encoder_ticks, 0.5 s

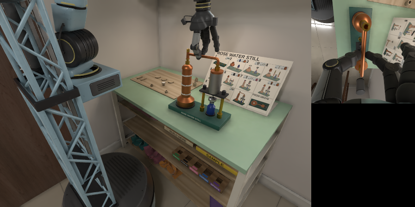R joints 61 14 26 119 -6 45 -32, 490 -330 1087, 7 -1 -100, 100 -2 7, 7, tips 0 -16 176, 30 100 174, 0 14 178, -30 100 174. Torso joints 520. Base. Camera -203 -708 1285, 60 61 -52, 69 -73 -5
2747,2205,2343,3403,1982,2559,1689,7,0,-16,176,30,100,174,0,14,178,-30,100,174,520,0,0,2048

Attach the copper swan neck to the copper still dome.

2746,2208,2342,3404,1980,2555,1690,0,0,-11,174,30,101,173,0,7,175,-30,100,174,520,0,0,2048
